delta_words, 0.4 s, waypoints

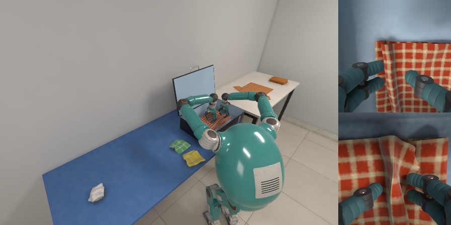R 551 979 1384, 10 99 8, 65 0 -76, 30, tips 0 -24 146, 12 23 146, -12 23 146. L 357 885 1177, 0 100 0, -64 0 77, 25, tips 0 22 145, 12 -21 146, -12 -21 146. Base. Camera 1011, -1 56 83, 100 1 0

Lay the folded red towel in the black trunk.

R tipaway 0 close 10t500505500i500496500m500496500 L right 0 open 1t500499500i500499500m500500500 B500500500
